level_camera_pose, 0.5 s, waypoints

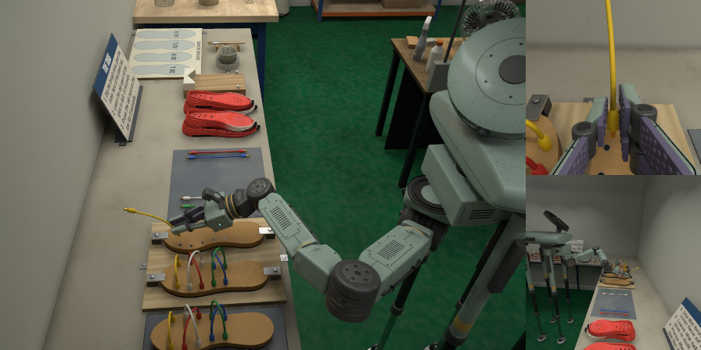R -198 925 833, -90 42 -7, -9 -2 100, 10. Base. Camera 1027, 2 66 75, 100 -3 0
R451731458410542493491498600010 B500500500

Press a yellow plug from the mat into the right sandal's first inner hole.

R450736456410542492491498600000
